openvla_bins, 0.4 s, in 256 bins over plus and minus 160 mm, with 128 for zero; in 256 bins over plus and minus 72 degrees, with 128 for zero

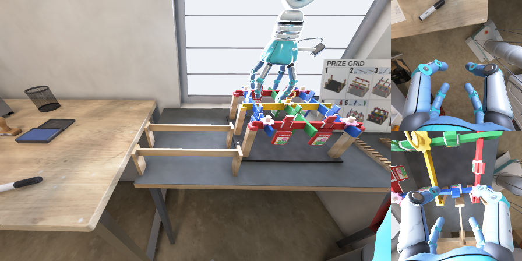R 212 -121 416, -1 78 63, -78 39 -49, 80, tips 0 -48 124, 46 0 124, 0 46 124, -46 0 123. L -393 39 44, 0 79 62, 82 -36 46, 48, tips 0 31 123, 31 0 123, 0 -31 123, -31 0 123. Base. Head -32 38. Camera 1140, 0 -79 -62

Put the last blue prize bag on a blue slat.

128 79 90 127 150 145 175 128 128 128 128 128 128 128 128 128 128 128 128 128 128 128 128 128 128 97 128 128 128 128 128 128 128 128 128 128 128 128 128 128 128 128 128
